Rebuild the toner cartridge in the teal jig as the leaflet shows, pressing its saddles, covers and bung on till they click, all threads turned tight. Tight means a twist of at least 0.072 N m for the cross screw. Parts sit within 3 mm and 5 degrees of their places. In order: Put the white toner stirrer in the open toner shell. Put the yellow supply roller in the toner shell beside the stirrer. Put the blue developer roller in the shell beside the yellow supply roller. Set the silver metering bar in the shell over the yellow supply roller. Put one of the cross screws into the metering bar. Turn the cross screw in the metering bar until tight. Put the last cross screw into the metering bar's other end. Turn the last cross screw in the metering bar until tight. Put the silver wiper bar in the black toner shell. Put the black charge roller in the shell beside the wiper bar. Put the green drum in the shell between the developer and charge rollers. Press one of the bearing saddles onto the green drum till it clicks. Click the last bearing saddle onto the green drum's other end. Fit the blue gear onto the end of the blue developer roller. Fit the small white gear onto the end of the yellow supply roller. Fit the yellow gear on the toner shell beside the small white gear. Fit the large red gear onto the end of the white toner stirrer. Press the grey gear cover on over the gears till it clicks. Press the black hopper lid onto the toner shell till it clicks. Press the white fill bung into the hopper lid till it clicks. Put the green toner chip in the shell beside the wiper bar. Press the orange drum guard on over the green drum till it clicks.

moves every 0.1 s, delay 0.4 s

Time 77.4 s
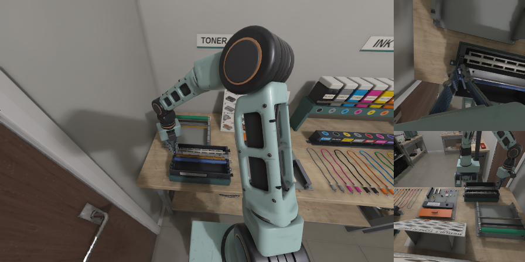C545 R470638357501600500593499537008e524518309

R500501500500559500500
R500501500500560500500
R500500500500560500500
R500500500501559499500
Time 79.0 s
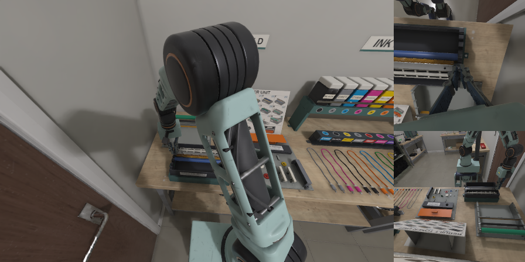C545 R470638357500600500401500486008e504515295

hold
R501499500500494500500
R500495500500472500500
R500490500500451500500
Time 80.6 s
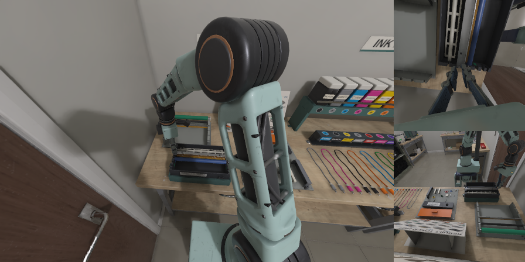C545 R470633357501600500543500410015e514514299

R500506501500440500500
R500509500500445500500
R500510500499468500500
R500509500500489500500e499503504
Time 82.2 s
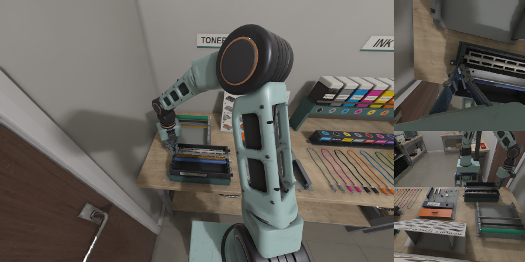C545 R470638357501600500592499538008e523518308

R500500501501559500500
R500500501501560500508
R500500500501560500500
R500500500501560499500e484497489
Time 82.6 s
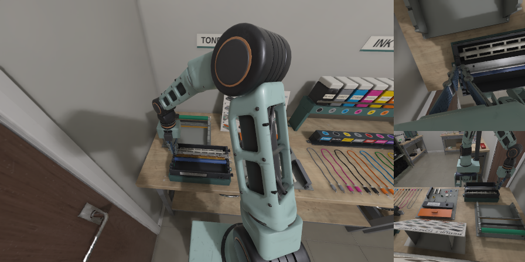C545 R470638357500600500599500490008e521517306

R501500500500561499500
R501500500500561500500
R501500500501559500500
R501500500501560500500
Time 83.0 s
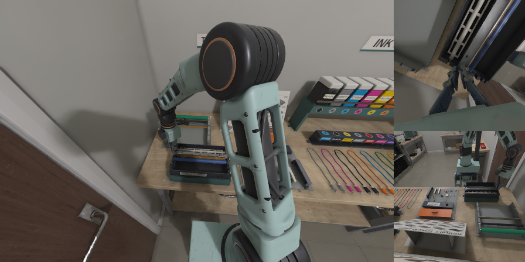C545 R470638357500600501555501416008e515516302

R501500500500559500500
R500500500500560500500
R500500500500561499500e484502491
R500500500500560499500
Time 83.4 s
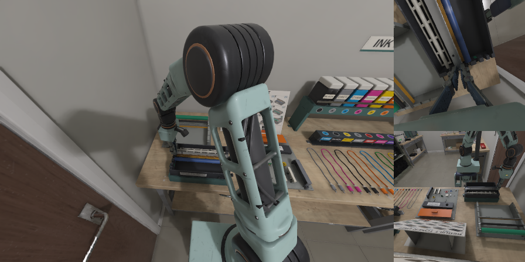C545 R470638357500600501469501405008e510515299

R500500500501553500500
R500500500501532500500
R500500500500512500510
R500500500500501500507
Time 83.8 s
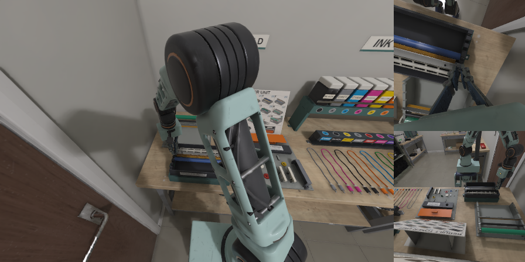C545 R470638357500600500406500466008e504516295

hold
hold
R500499500500494500500
R500494500499473500500
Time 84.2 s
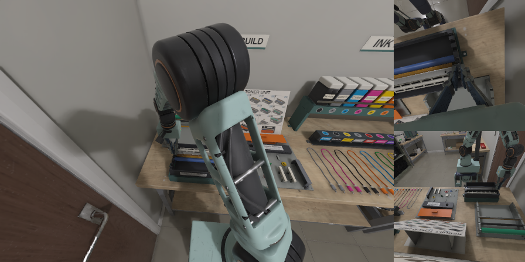C545 R470638357500600500400500505013e501516293

R500490500499451500500
R501489500500441500500
R500491500500440500500
R499495500500439500500e510498504
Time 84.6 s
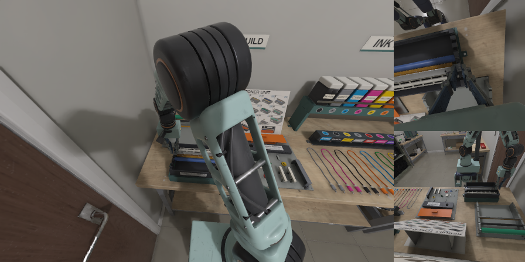C545 R470638357500600501400500497015e501516293

R500499501499440500500
R500501500499440500500
R500500500499440500500
R500500500500440500500
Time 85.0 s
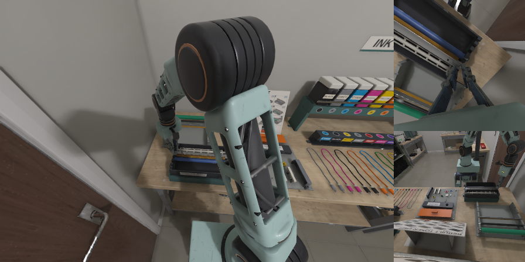C545 R470633357500600501437501422015e508514295

R500500500500440500500
R500500499500440500500
R500500500499441500500
R500500500499440500500e509502507
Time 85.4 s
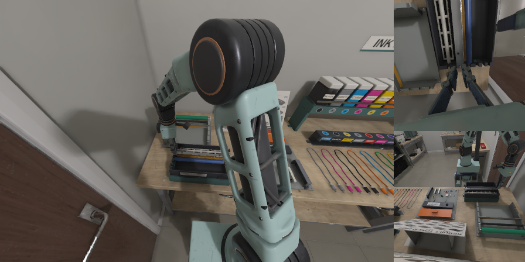C545 R470633357500600500521500402015e512514298

R500501500499440500500
R500505499500440500500
R500509500500446500500
R500511501500468500500
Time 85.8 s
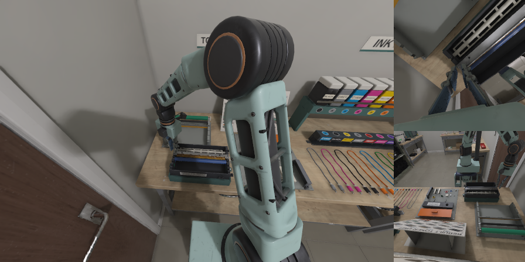C545 R470633357501600500590500456015e517515301

R500510500
hold
R500501500500500500500
hold
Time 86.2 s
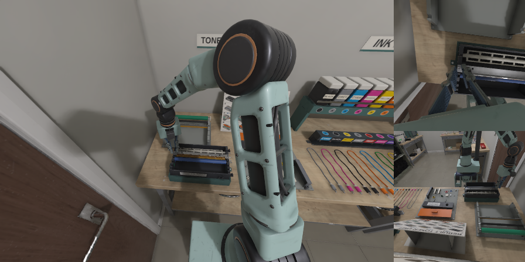C545 R470636357501600501594499535015e521516305

R500501500500500500485
hold
hold
R500500500
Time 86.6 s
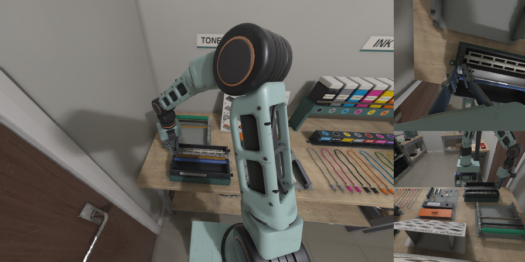C545 R470638357501600501592499538015e521517307

hold
hold
R500500500500505501500
R500500500500524501500
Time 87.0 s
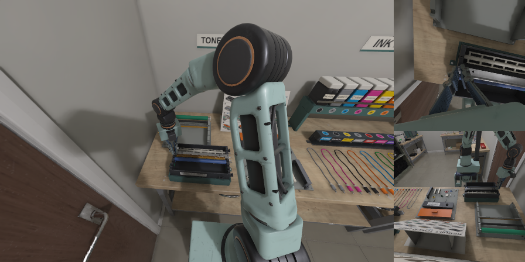C545 R470638357501600501592499538008e521517307

R500500500500542500500
R500500500500549500500
R500500500500551500500
R500500500500550500500
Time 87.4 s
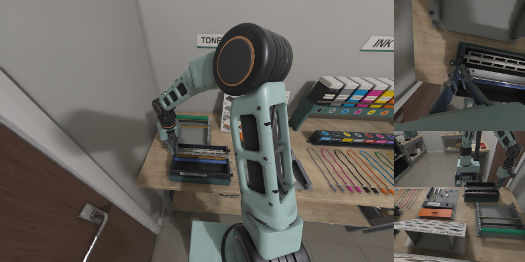C545 R470638357500600501595500531007e521517307

R500500500500551499500
R500500500500552499500
R500500500501552500500e486498490
R500500500501551500500
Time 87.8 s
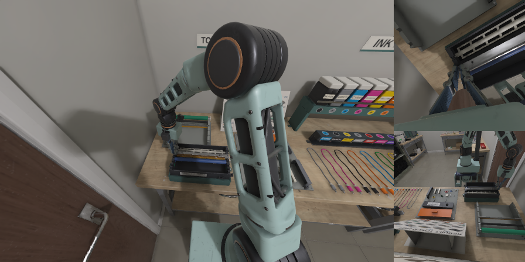C545 R470638357500600500592500460007e517516304

R500499500501546499500
R500499500500528500500
R500499500500509500500
hold
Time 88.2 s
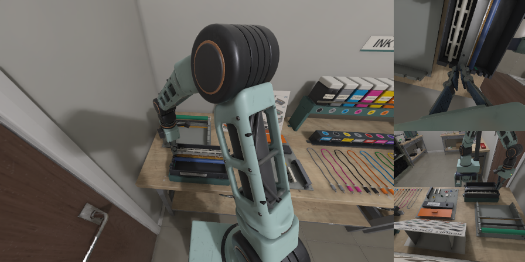C545 R470638357500600500537500407007e512516301

hold
hold
hold
hold
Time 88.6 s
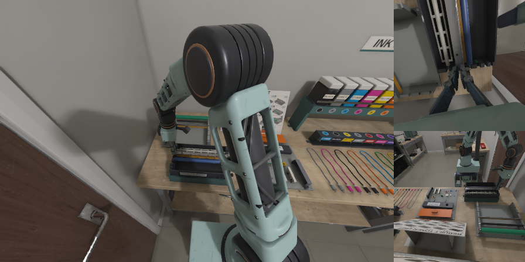C545 R470638357500600500504500400007e510515299

hold
R500499500500513500500
R500499500500526500500
R500499500500531500500
R500499500501532500500
R500499500501531500500
R500499500500531500500
R500499500500531500500
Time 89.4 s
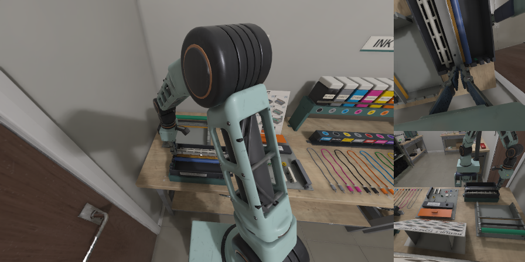C545 R470638357500600500485500401007e509515298

R500499500500530500500
R500500500500493500500
R500500500500481500500
hold
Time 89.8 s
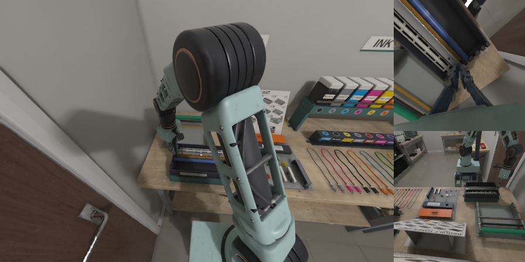C545 R470638357500600500442500419007e506515296

hold
hold
R500501500500517500500
R501501499500535500500
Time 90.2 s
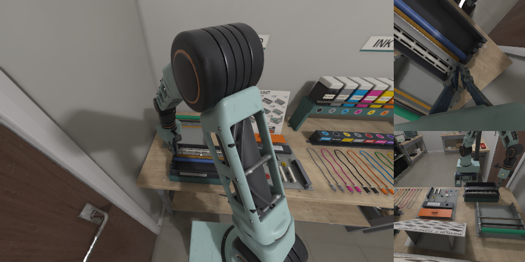C545 R470638357500600500437500423007e506515296

R501501499501541500500
R501501499500542499500
R500501500500542499500
R500501500500539500500
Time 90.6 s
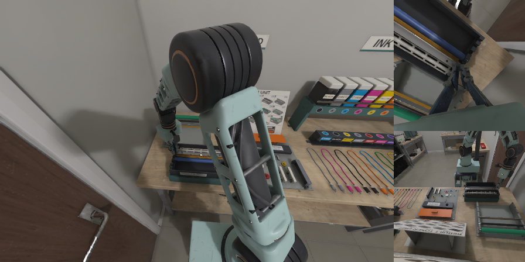C545 R470638357500600500425500434007e505516296

R500501500500525500500
R501501500500508500500
hold
hold
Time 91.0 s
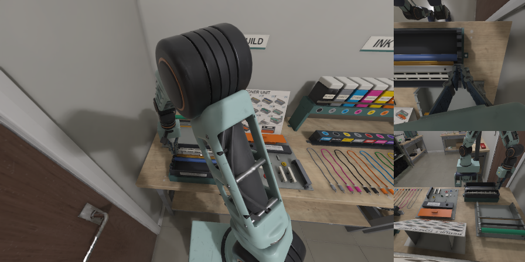C545 R470638357501600500400501491007e502516294

R500501500500500500510
R500501500500500500508
hold
hold
R501495500
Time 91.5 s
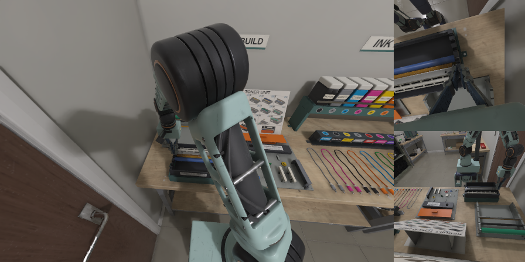C545 R470638357500600500400500505007e501516293

R501484500
R502471500500499500500
R504464500500498500500
R511466500500496500500
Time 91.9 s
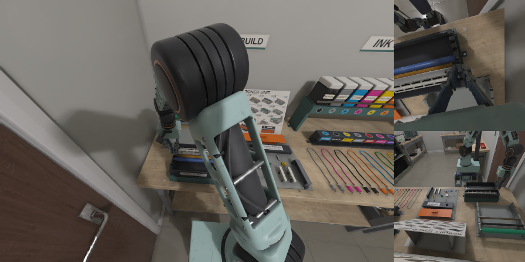C545 R470638357500600500400500505015e501516293

R520477498500493500500
R531490498500490500510
R542500497499486500500
R549506497499484500500e517493494
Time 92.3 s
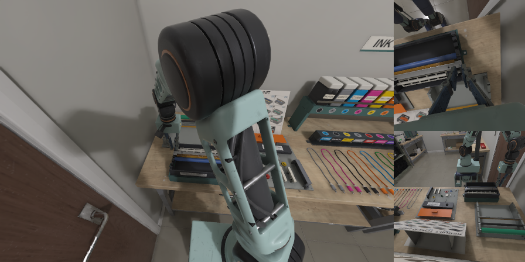C545 R471627357500600500400500504015e505512289

R552508497500483499500
R553509496500482499500
R553509496500482500500
R554509497500482500500
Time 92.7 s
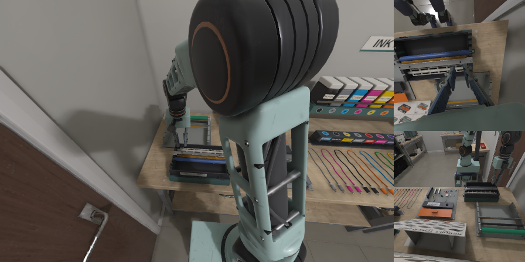C545 R484621356500600500401500489026e513508285

R552509496500483499500
R551509496500483499500
R553509496500482499500
R552508497500482500500
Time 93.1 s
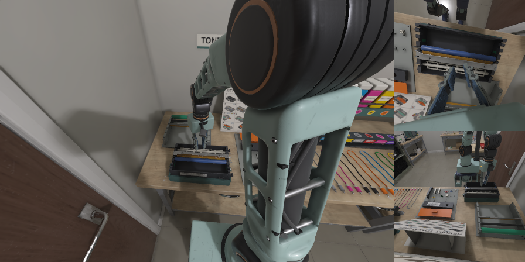C545 R507625354500600500407500463025e521505283

R553509497500482499500
R553509497499483499500
R551509496499483499500
R551509497500482500500
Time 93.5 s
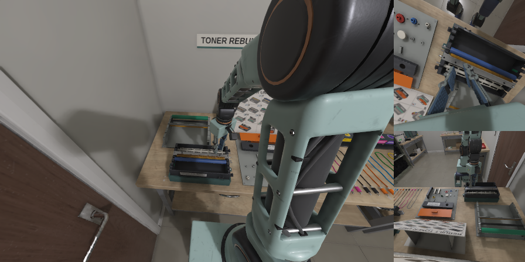C545 R530629352500600500420500441025e528505283

R552509497501482500500
R549510497501484499500
R544514497500485499500
R534522498500488499500e513511521
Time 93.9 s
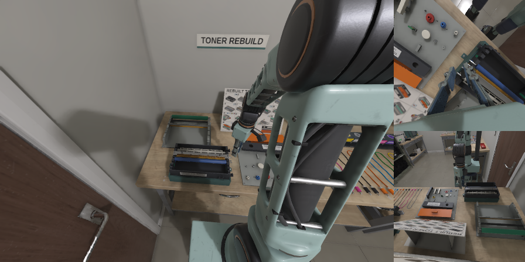C545 R553633351500600500438499422025e534506287

R523531499500492499500
R512533499500496499500
R505528499
R501519499
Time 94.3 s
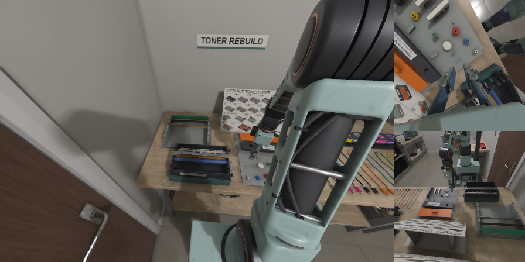C545 R574638349499600500459500409026e543508293

hold
hold
hold
R500500500500499500500
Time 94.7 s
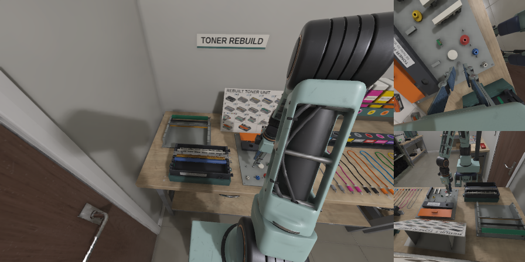C545 R581651349500600500466500406025e547514303

hold
R500500500500500500500
hold
R500501500500500500492
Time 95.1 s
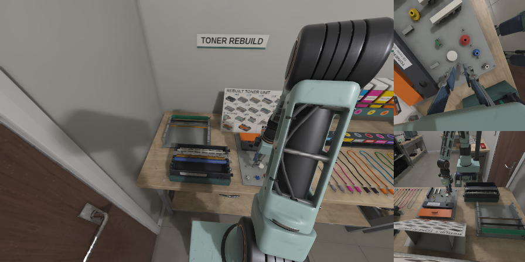C545 R581653349500600500466500406026e548515304

R500507501
R500514501
R501516501
R501514500501500501500
R500508500
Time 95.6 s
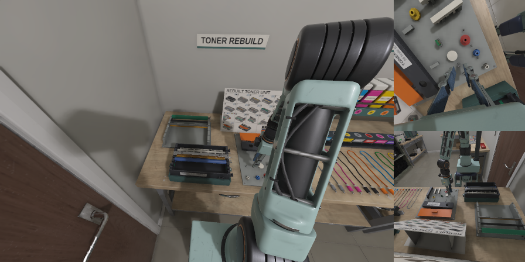C545 R581653349500600500467500406024e548515304

hold
hold
R500499500500500500490
hold
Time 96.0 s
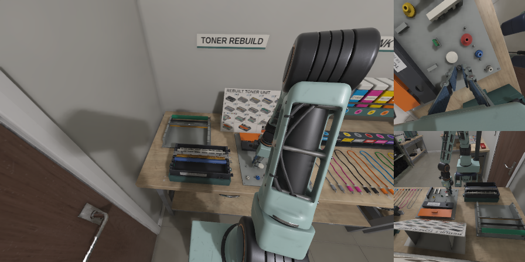C545 R581659349499600500467500406017e550518308

hold
hold
hold
hold
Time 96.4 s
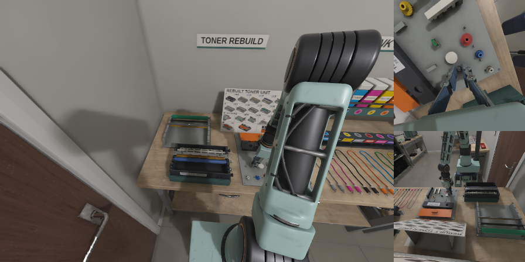C545 R581660349499600501466500406016e551518308

R500500500500500500497
hold
hold
hold
hold
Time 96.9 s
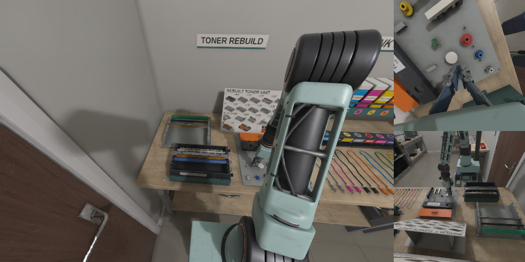C545 R581660349499600501466500406008e551518308

R500501500
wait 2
R499489500
R498478501500498500500
R493474501500491500500
R487477500500483500500
R480482501500475500500
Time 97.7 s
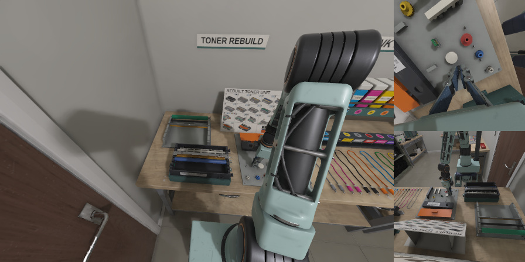C545 R581660349499600501466500406008e551518308

R475486501500470500500e489491487
R474488501500468500500
R474488501500466500500
R474489501499467500500
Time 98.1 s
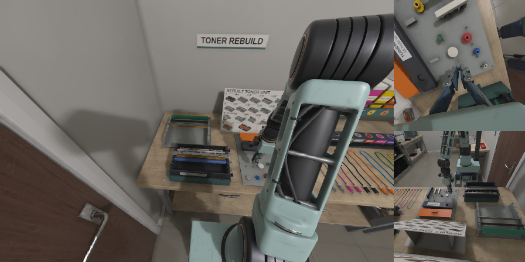C545 R578650349499600501479501402008e548513301

R474488502500467500500
R474488502500467500500
R474488501500468500500
R473488501500467500500
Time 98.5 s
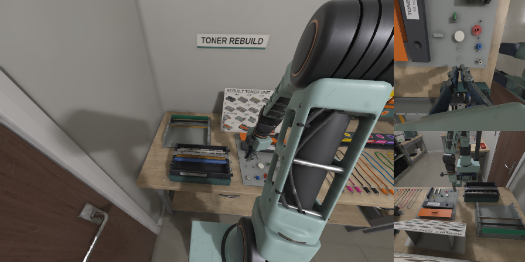C545 R567644350499600501527501404008e544509295

R474488501500467501500
R475489501499468501500
R476490501499470500500
R480492501500476500500
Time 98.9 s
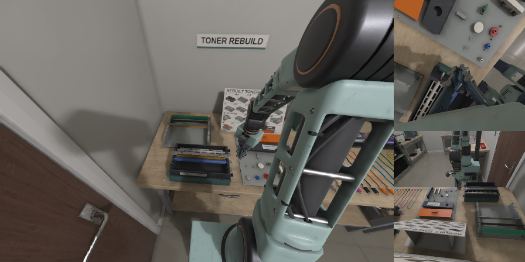C545 R555639350500600500570500428008e542507290

R486493501500483501500
R494496500500491501500
hold
hold
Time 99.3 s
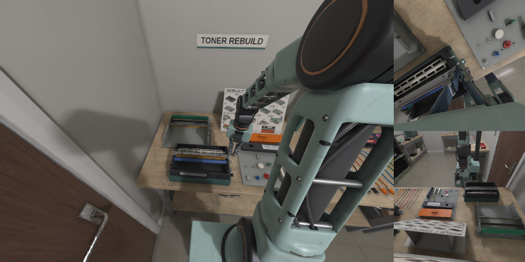C545 R544634351500600500595499469008e540505286

hold
R500502500
R500504500
R500505500
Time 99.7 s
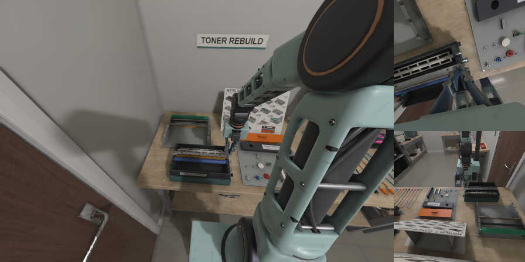C545 R541632351500600500599500485008e539505285

R501506499
R501506499
R500506500
R500505500
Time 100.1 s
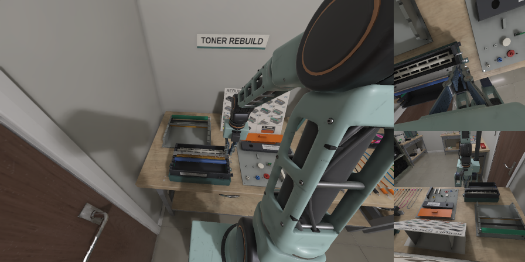C545 R541633351500600500599500485008e540505285

R500505500
R500506500
R499506500
hold
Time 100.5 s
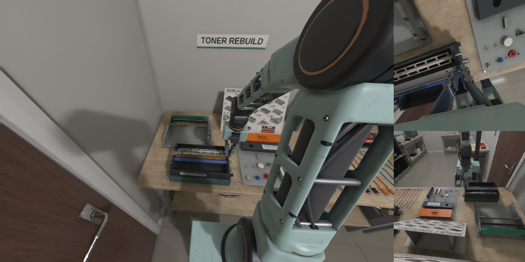C545 R541636351500600500599500485008e540506287

R500500500
hold
hold
hold
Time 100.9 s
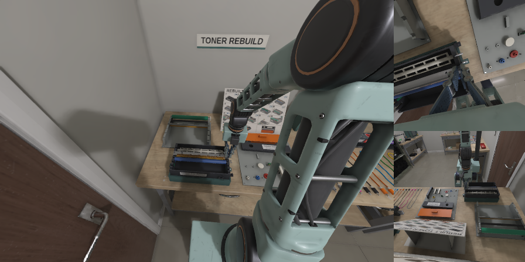C545 R541638351500600500599500485008e540506288

hold
hold
R499500500500524499500
R499500500500549499500
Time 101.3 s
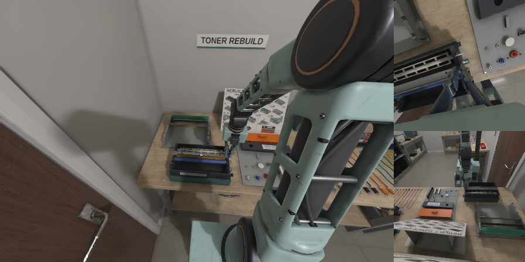C545 R541638351500600500599500485008e540506288

R499500499500559500500
R500501499501561500500
R500501499500560499500
R500501500500559500500
R500501500500560500500
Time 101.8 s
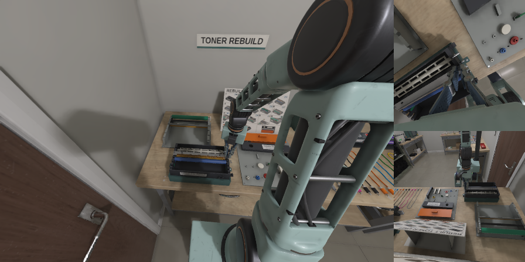C545 R540638351500600500588500452008e539506288

R500501500500561500500
R500501500500560500500
R500501499500560500500
R500501499500559500500e488501502
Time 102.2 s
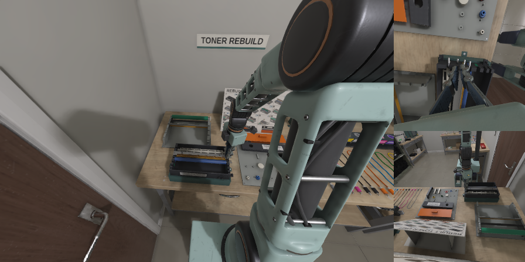C545 R540638351500600500518500402008e536506288

R500501499500560500500
R500501499500559500500
R500501499500560500500
R500501499500560500500
